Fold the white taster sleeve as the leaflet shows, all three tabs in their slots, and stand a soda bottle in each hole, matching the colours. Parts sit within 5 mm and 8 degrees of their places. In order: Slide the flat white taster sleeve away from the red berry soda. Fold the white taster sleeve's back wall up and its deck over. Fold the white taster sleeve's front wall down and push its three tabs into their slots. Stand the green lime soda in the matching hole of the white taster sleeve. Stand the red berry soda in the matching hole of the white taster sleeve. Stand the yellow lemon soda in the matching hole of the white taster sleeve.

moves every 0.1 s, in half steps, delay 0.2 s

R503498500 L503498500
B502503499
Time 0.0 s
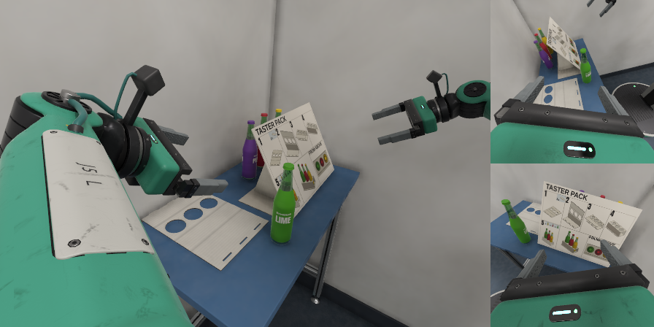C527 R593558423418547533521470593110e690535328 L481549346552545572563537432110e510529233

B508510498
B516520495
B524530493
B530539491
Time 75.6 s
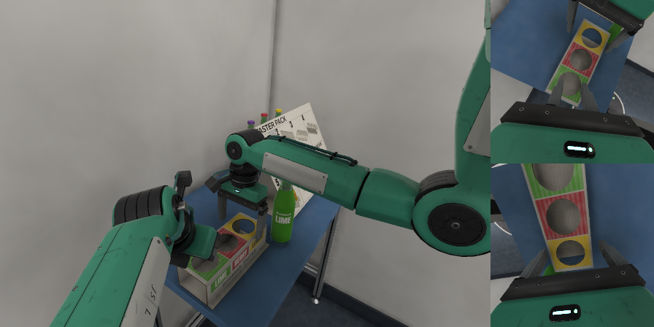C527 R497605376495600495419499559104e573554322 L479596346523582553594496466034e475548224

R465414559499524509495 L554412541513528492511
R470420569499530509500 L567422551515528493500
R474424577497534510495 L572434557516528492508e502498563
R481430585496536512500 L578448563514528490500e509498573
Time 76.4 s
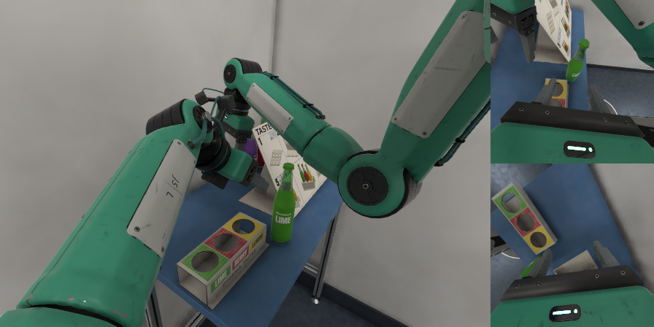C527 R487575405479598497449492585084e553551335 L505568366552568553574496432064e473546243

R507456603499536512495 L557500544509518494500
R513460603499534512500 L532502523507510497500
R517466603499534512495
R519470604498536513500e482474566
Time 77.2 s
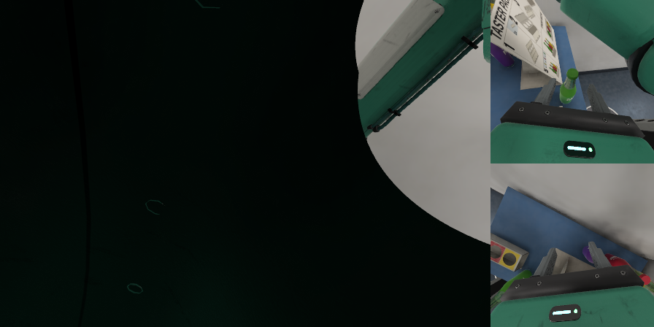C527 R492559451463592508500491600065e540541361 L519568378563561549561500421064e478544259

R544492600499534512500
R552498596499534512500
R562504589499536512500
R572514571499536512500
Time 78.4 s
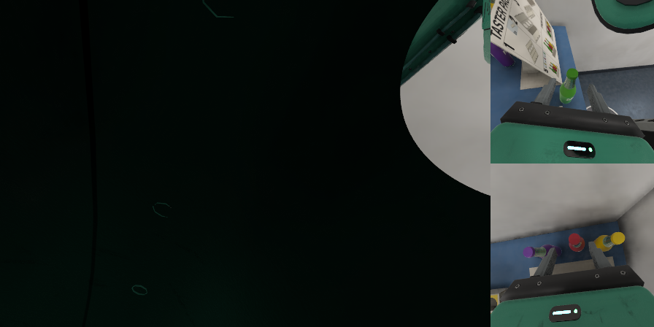C527 R523565488457585530557500582065e546536379 L519568378563561549561500421064e478545259

hold
L503496495
R502496494 L502496494
hold
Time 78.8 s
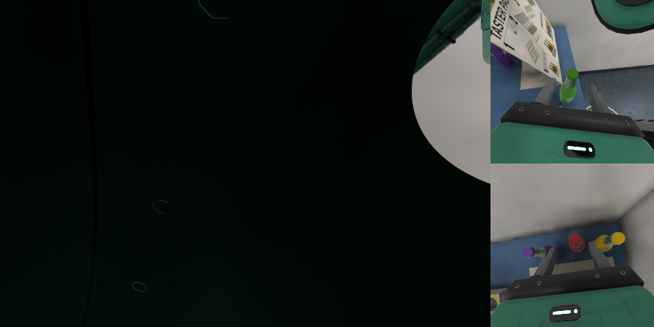C527 R523565488456585530557500582065e546536379 L519568378563561549561500421064e478545259

hold
R501496498
hold
L509506504
L522520518
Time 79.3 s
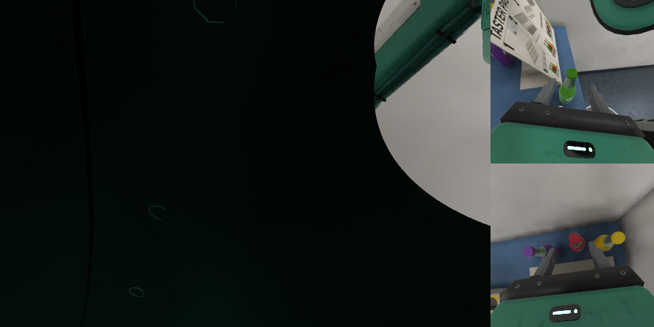C527 R523565487457585530557500582065e546536379 L519568378563561549561500421064e478545258

L533532529
L541536532
L537534527500500500494
L529526518
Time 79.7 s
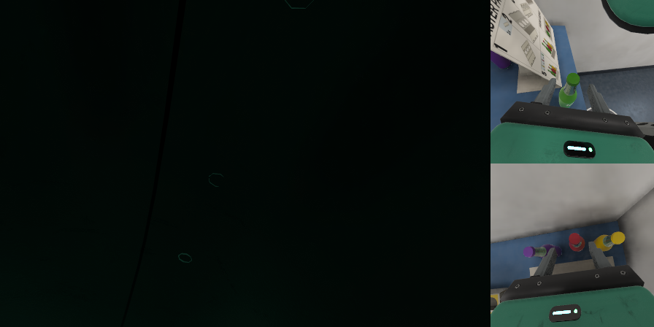C527 R523565487457585530557500582065e546536379 L524573383563561549561500421064e481545262

L517514510
L508506503
hold
L501498496
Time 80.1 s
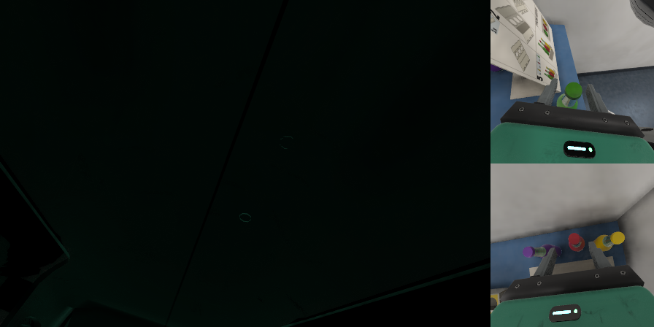C527 R523565487457585530557500582065e546536379 L530578387563561548561499421058e486544267

L501496496500500500460
L500498497500500500460
L501498498500500500460
L501498498500500500469
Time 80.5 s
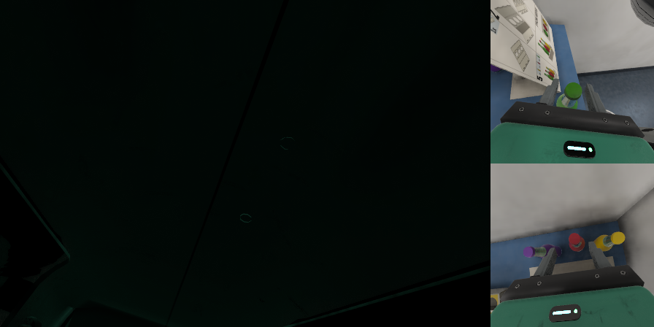C527 R523565487457585530557500582065e546536379 L530578387563561548561499421042e486544267

hold
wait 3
L501484496
L501468496
L499446494503496500500e498500496
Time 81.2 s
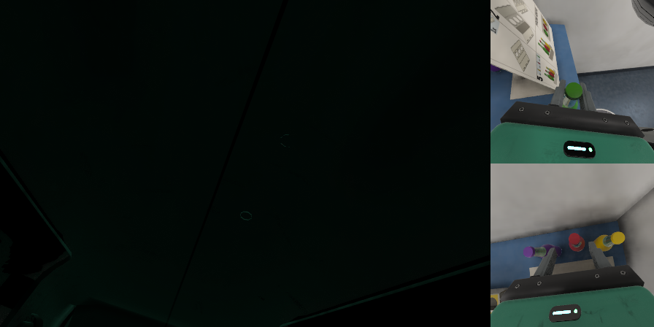C527 R523565487457585530557500582065e546536379 L530578387563561548561499421027e486544267

L493430490503492500500
L482422480501486498500
L471420472501480498500
L455428463500474500500e490512456
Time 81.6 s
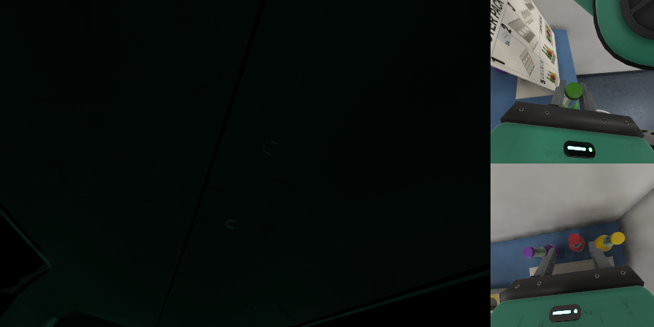C527 R523565488456585530557500582065e546536379 L528565385560561552566499425027e484544264

L441440455502470501500
L428456449503468500500
L420470447501466498500
L414482445501466498500
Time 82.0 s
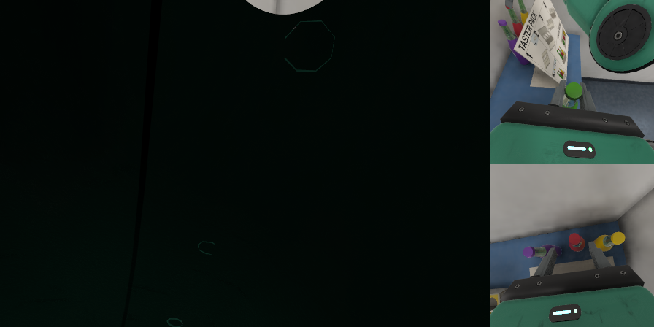C527 R523565487456585530557500582065e546536379 L518553378549561562578500438027e482547256

L412490444501468498500
L410500443500468500500e503510431
L412508444500468500500
L422518447502470501500
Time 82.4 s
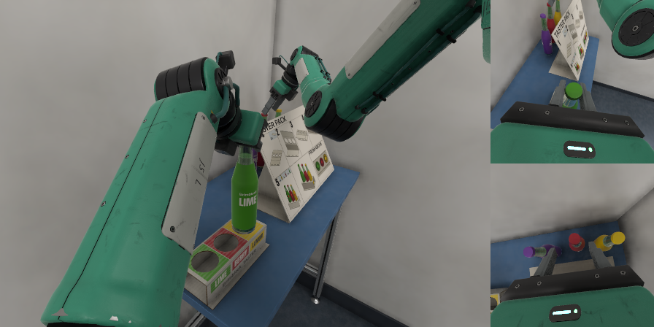C527 R523565487457585530557500582065e546536379 L496551365531561573592500461027e480550237

L433526452502474501500
L450532459500480500500
L466530468498486499500
L484520481500492500500
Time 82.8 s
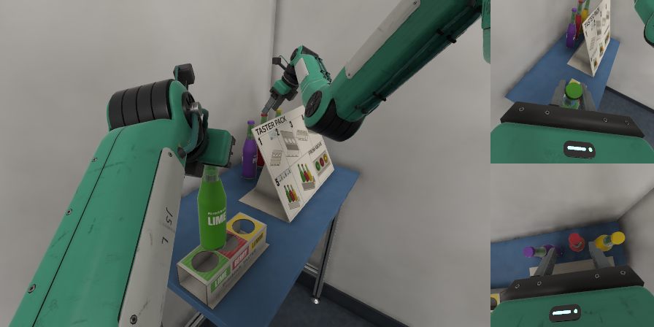C527 R523564487457585530557500582065e546536379 L482556356516560578598500479027e482551224

L496504492
hold
L501496496
R498500499
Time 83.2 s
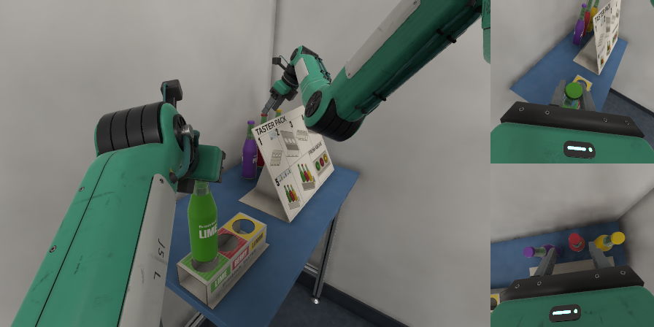C527 R523565488457585530557500582065e546536379 L480559354513560578599500483027e483551221

R491514509 L501502491
R483530520500500500497 L503508490
R475544524 L503516492
R473550520500500500496 L502520494
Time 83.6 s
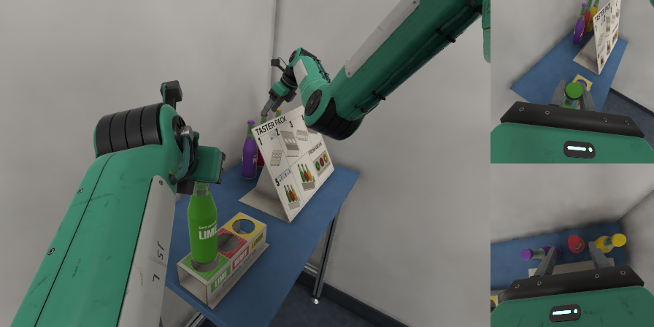C527 R521568490457585530557500582062e546535381 L480560353513560579599500483027e484551220

R478544514 L501526496
R484530508502500501460 L501532496
R492512501502500501460 L502542494
R497500498502500501462 L500548493
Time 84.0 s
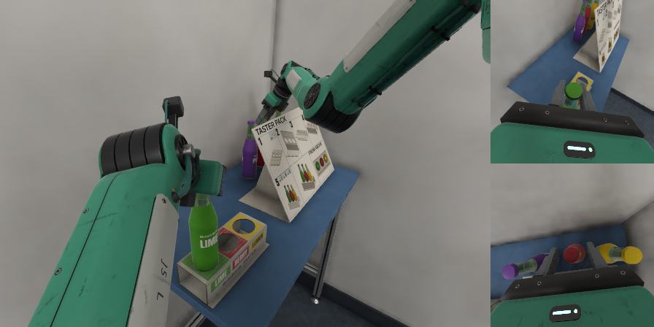C527 R517577494457585530557501582049e546533384 L480565353514560579599500483027e484551219

L500542493
R501496496500500500500 L501532496498500499500
L502522497
L502514497
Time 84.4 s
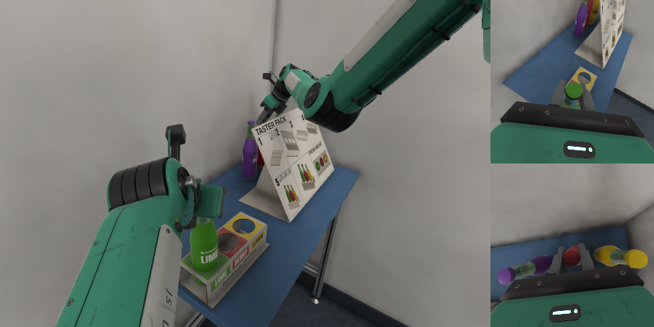C527 R516579495457585530557500582027e546533384 L480576353514560578599500483027e486551217

L501506496
hold
hold
L501502496
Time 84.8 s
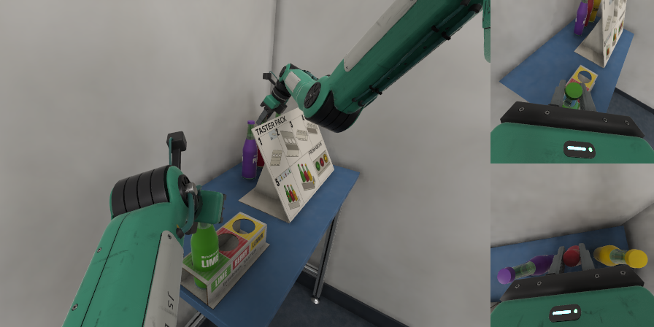C527 R516579494456585531557500582027e546533384 L480577353514560578599500483027e486551218

L501502496500500500521
hold
hold
hold
R500494497 L499496494500500500503
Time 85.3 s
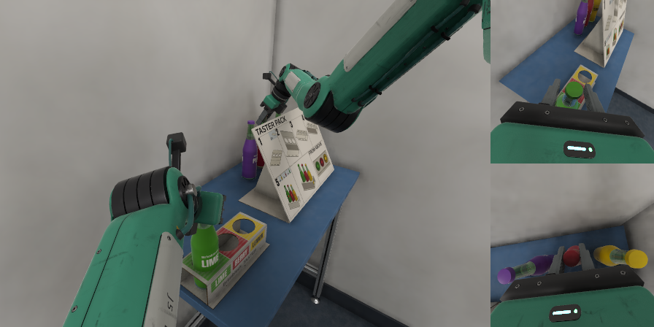C527 R516579494457585530557500582027e546533384 L480578353514560578599500483048e486551218

R500484497 L498482482
R497468498 L494464464500500500505
R493444500 L490450446
R488426499 L483444431500500500505
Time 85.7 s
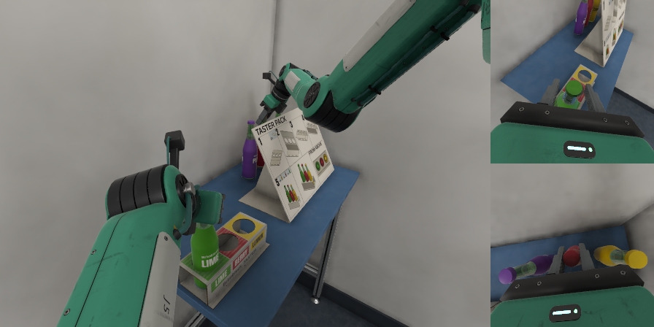C527 R516577495456585530557501582027e545532384 L479574350514561578599500483056e485550214

R477416498 L473448421
R462412495500498500500 L463454417500500500503
R446418486500494500500 L450464415
R436428476502492501500 L446474417
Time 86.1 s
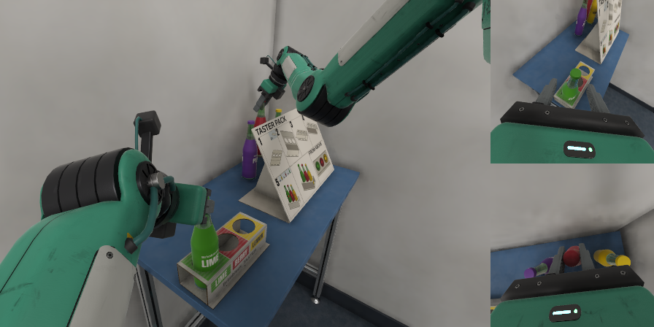C527 R512563495456585530557500582027e542530386 L475565336514561578599500483064e482547204

R430444460502492501500 L451482428
R428456446500492500500e467496474 L462486440
R432468434500490500500 L477494464
R435476426502490501500
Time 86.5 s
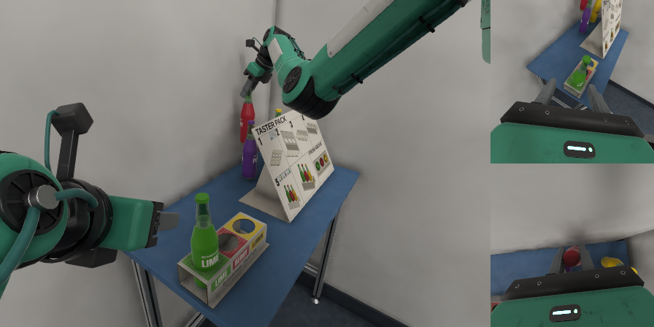C527 R498550489455585528553500585027e534526385 L464560321514561578599500483064e474538188

R441486418502490501500
R447492413500490500500
R453496407500488500500
R456496404500488500500
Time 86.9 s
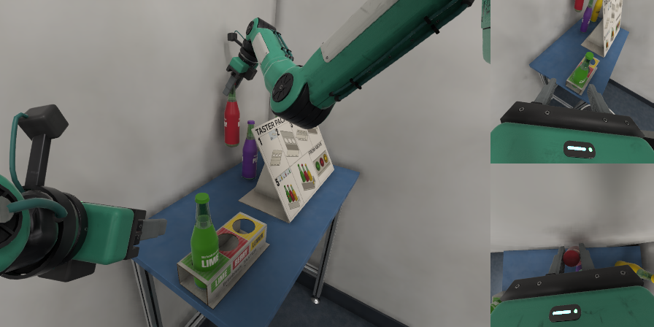C527 R482547471453585524546500589027e526529371 L462559318514561578599500483064e472535184

R462500402499490502500
R468500401499490502500e492520428
R473504400500490500500e504522429
R478504400500490500500e528532441
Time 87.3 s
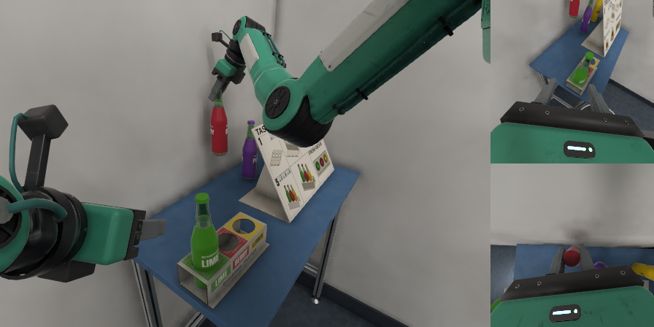C527 R474547453451585521539500592027e523531359 L462559318514561578599500483064e472535184

R481506400500490500500e553544457
R488508400500490500500e571550470
R493508399500490500500e580548478
R497510397500490500500e580542481
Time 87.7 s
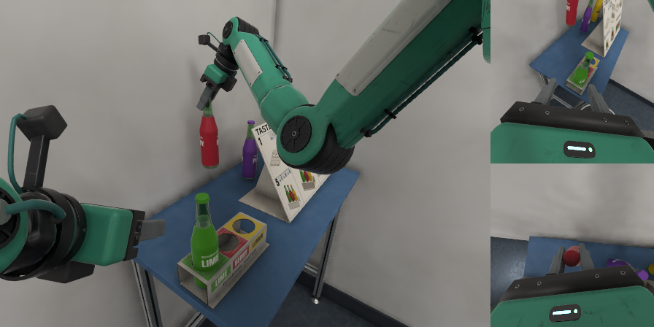C527 R467549429450585517532500595027e532541344 L462559318514561578599500483064e472535184

R502512398500488500500e572534475
R506512399500488500500e564528469
R512512398500490500500e560524462
R519514398500490500500e559520456
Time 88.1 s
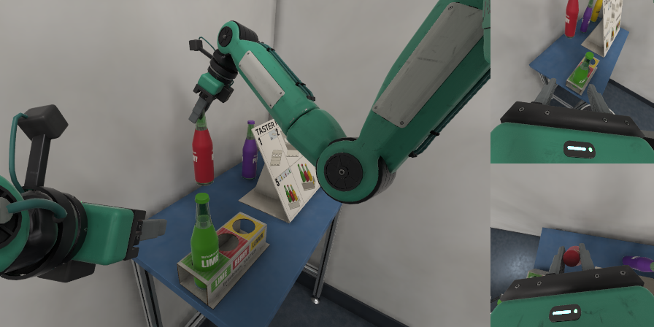C527 R467552407449585513524499597027e548549337 L462559318514561578599500483064e472535184

R525514400499490502500e558516453
R532516405499490502500e564514455
R541516409498490499500e567510452
R550516413500490497500e575508458
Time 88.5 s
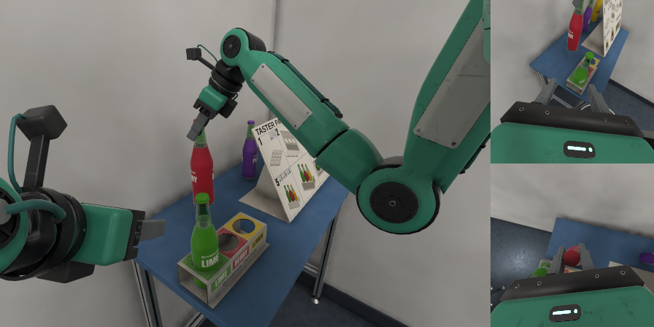C527 R470555388447584510518500598027e558552329 L462559318514561578599500483064e472535184

R554516421500492500500e578504460
R556516429500494500500e576500456 L503498500
R552512441e563496457
R543508457500498500500
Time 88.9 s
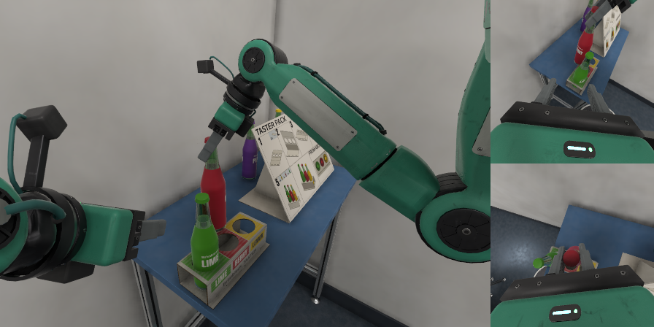C527 R481560368447585506511500599027e578554316 L462559318514561578599500483064e472535184

R526502477
hold
hold
hold
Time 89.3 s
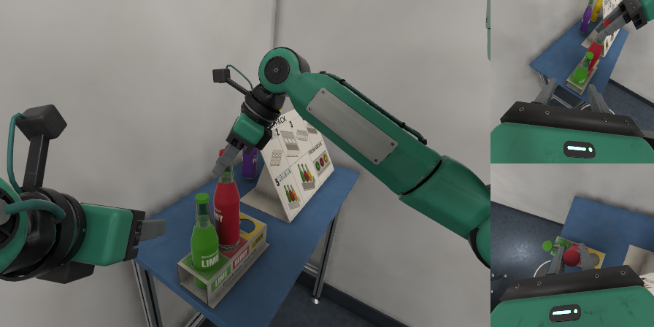C527 R486561362447585506510500599027e585553311 L462559318514561578599500483064e472535184

hold
hold
R504498501 L504498501
R505500503 L506498502
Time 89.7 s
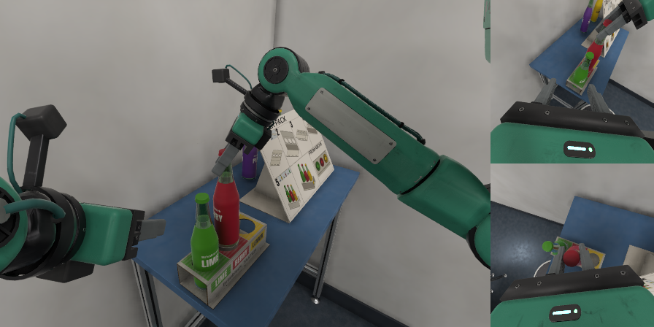C527 R486561362447585506510500599027e585553311 L462559318514561578599500483064e472535184

hold
hold
hold
R501500498
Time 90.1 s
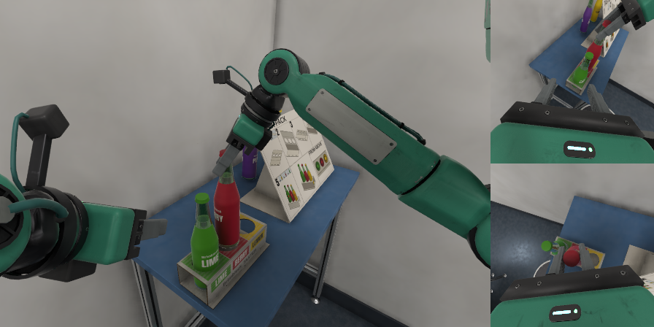C527 R486562363447585506510500599027e585553311 L462559318514561578599500483064e472535184

R500508497
R501520498
R503530500
R504540501e516500502
R506548499
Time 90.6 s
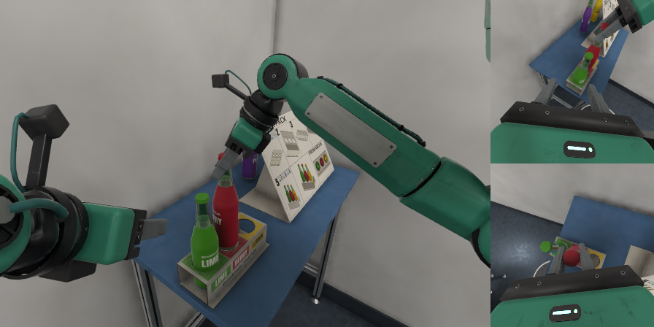C527 R486566363447585506510500599027e586553310 L462559318514561578599500483064e472535184

R506548499
R504538501
R503526500498500499500
R504516498
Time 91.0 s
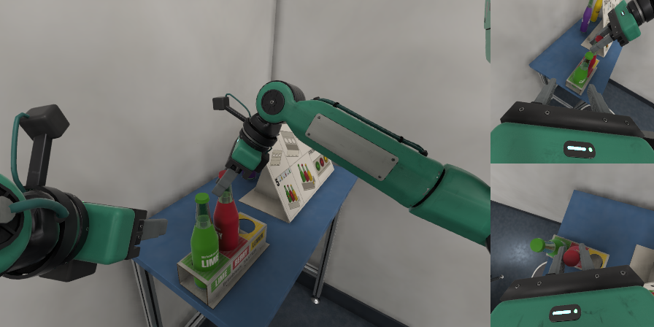C527 R486575363447584506510500599027e589552309 L462559318514561578599500483064e472535184

R504508498
hold
hold
hold
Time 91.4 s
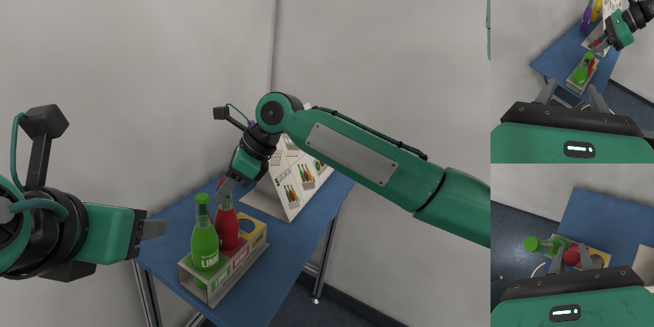C527 R486578362447584506510499599027e590552309 L462559318514561578599500483064e472535184

R503504500
R503502500498500499521
hold
R503500500
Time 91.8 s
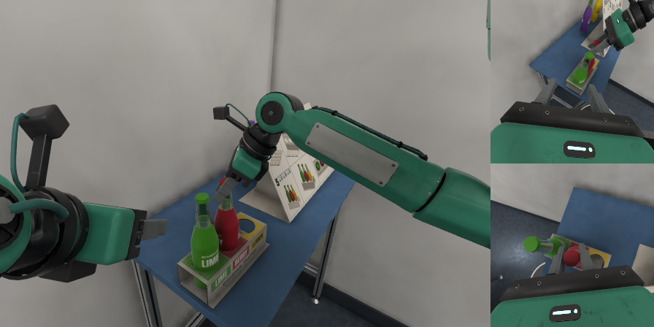C527 R486578363447585506510500599027e590552309 L462559318514561578599500483064e472535184

L503498500
R506494499500500500503
R514478498e508500506
R524458500500500500503
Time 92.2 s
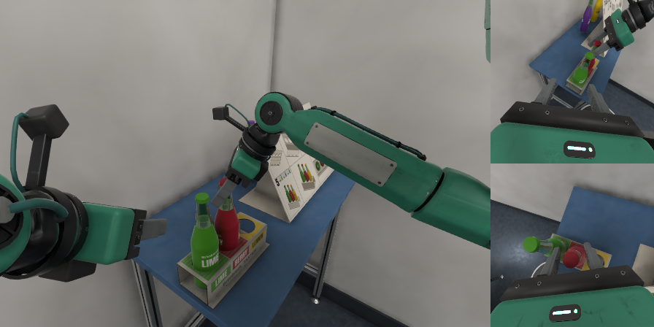C527 R486578363447585505510500599048e590552309 L462559318514561578599500483064e472535184

R533438506
R538426515
R540426534500504500500e493506524
R539432555500510500500e485508538
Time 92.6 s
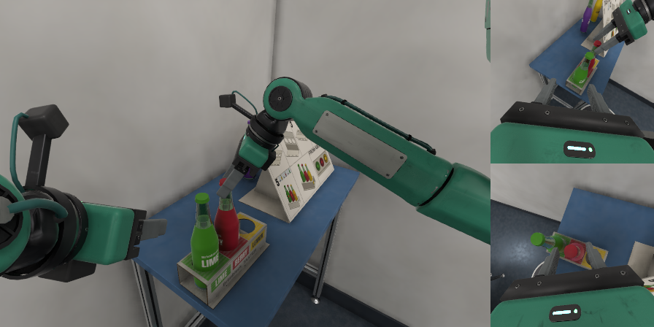C527 R491568363447585505510500599054e591552310 L462559318514561578599500483064e472535184

R540446575498514499500e476510547
R539458590498518499503e473510552
R537468596500520497500e474508557
R538474598500520497504e474506560
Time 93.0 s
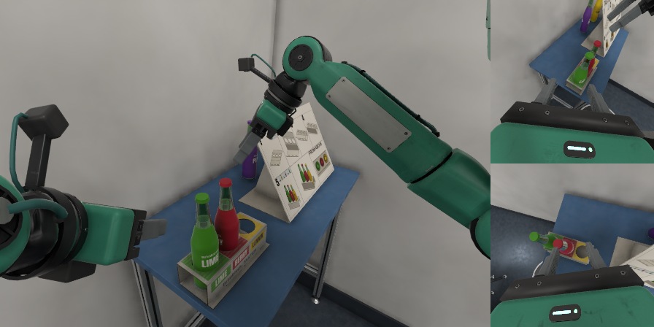C527 R499555376448585509518501598054e588554319 L462559318514561578599500483064e472535184

R537480600498520499500e476504561
R535482602498520499500e477502562
R535486602500520497500e481500565
R535488602500520497500e482498563
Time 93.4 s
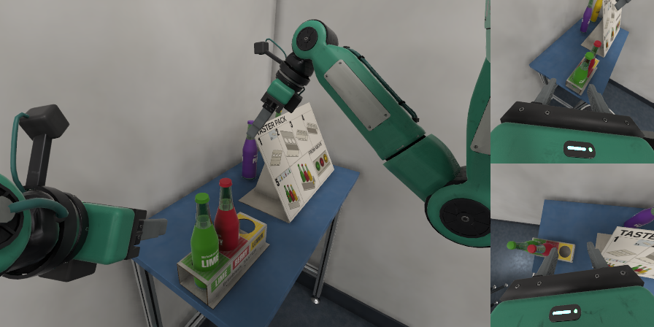C527 R506550397451586516532501595059e583555332 L462559318514561578599500483064e472535184

R535490602501520498500e483496562
R534492603501520498503e485494563
R534496603500520497500e486492564
R534496603498522499500e486488564
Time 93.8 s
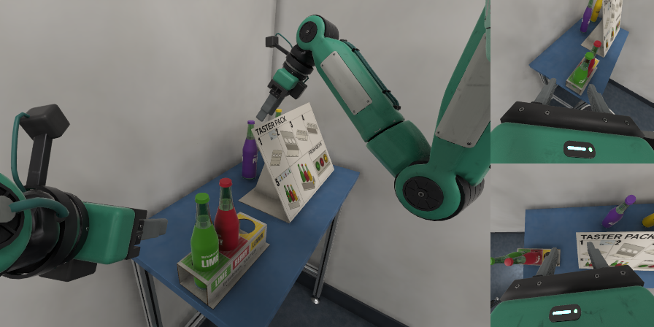C527 R514548419455587522546501589059e579554345 L462559318514561578599500483064e472535184

R533498602500522500500e487486562
R532500599501520498500e490486562
R532502599500520497500e490482562
R531502601500520497500e488480561
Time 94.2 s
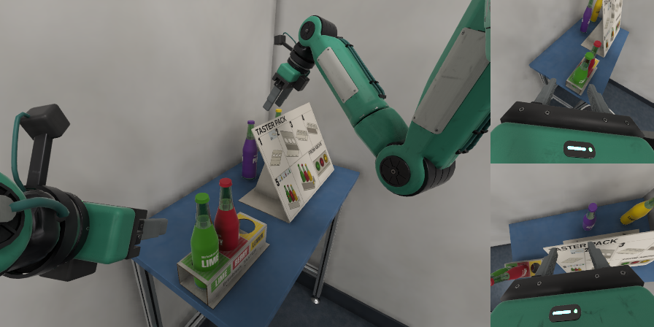C527 R520548438459587527557502582062e578552355 L462559318514561578599500483064e472535184

R531504604501520498500e469478554
R531508601501520498503e455478549
R528510599500520497500e458474551
R528512599500520497500e453468552
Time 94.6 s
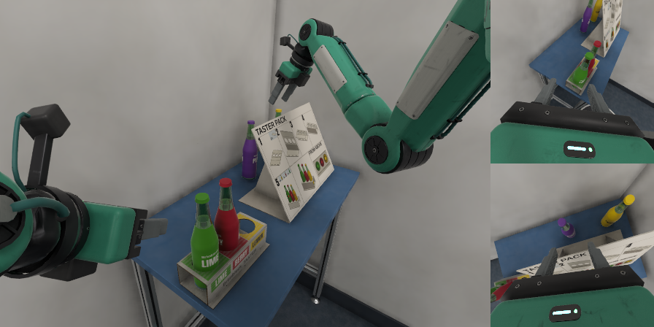C527 R527549460464588532569502573062e574548368 L462559318514561578599500483064e472535184

R528516599501520498500e460466552
R525522599501520498500e458462551
R523530595502520497500e460460552
R519536587500520497500
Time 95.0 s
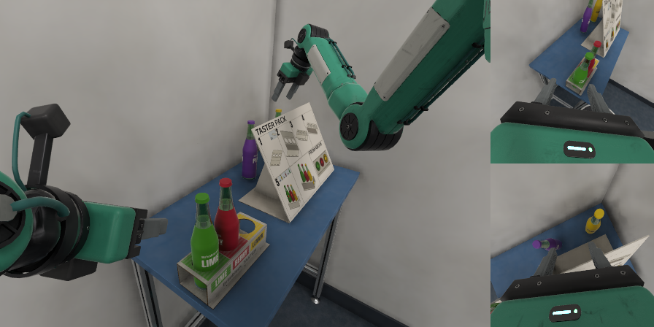C527 R534552485471589536580502560065e563540382 L462559318514561578599500483064e472535184

R513540568500518497500
R508538550501514498500
R504524525
R503506507
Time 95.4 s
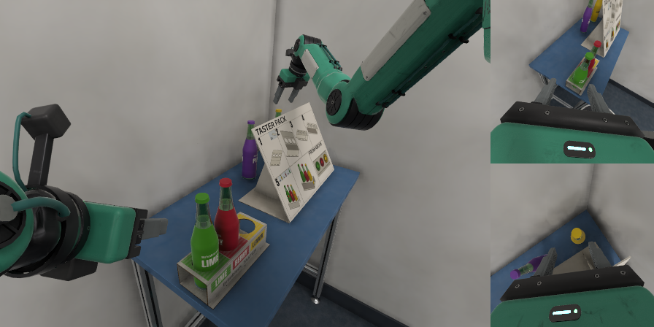C527 R537561502477589538587501549065e560533392 L462559318514561578599500483064e472535184

R500498497503502500500
hold
hold
hold
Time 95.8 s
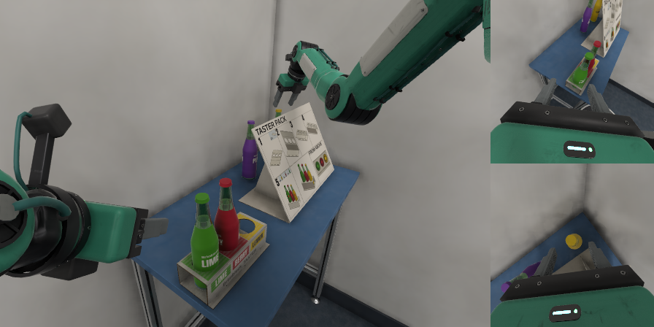C527 R538563505478589540588501547065e560532392 L462559318514561578599500483064e472535184

hold
R500496497
R498496496
hold
hold
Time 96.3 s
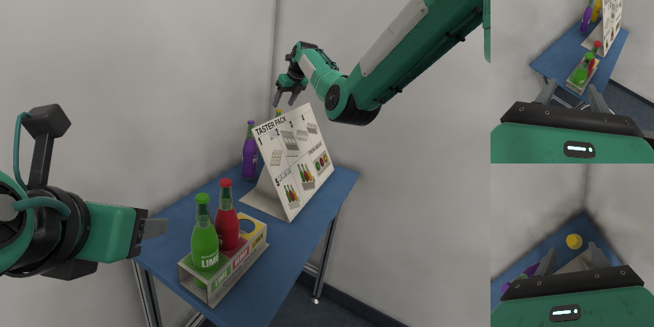C527 R537563505478589540588500547065e560533392 L462559318514561578599500483064e472535184

hold
R498514506
R494530515
R489540522
R488546521500500500497
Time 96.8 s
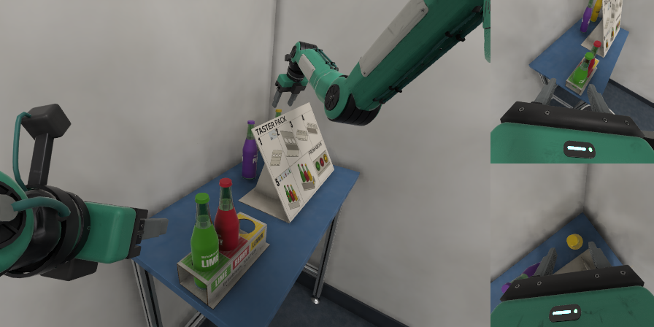C527 R537565506478589540588500547065e559532393 L462559318514561578599500483064e472535184

R489546519
R490538517501500498494
R493528513
R495520507
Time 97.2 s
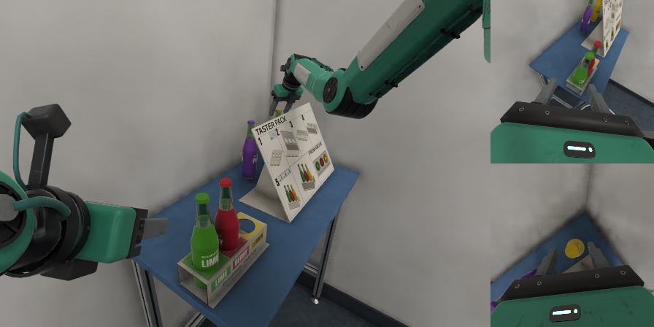C527 R534575511479589540588500547058e559528397 L462559318514561578599500483064e472535184

R499508502502500501500
hold
hold
R500498497500500500460
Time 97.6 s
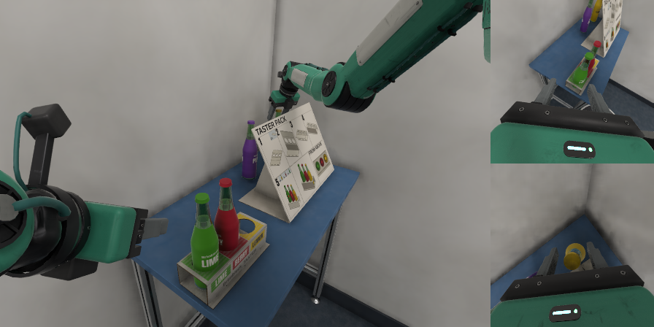C527 R533579513479589540588500547058e559527398 L462559318514561578599500483064e472535184

R500498497500500500460
R501496498500500500460
R502496497500500500469
hold
